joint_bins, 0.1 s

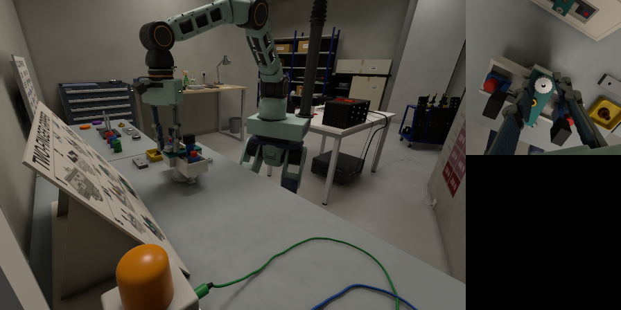R joints 3 41 -17 72 12 68 141, 610 -131 129, 0 0 -100, 32 -95 0, 35. Torso joints 329. Base. Camera 1062 319 349, -82 -42 -38, -46 89 1

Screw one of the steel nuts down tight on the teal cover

130 127 131 128 126 128 113 65 128 128 128 128
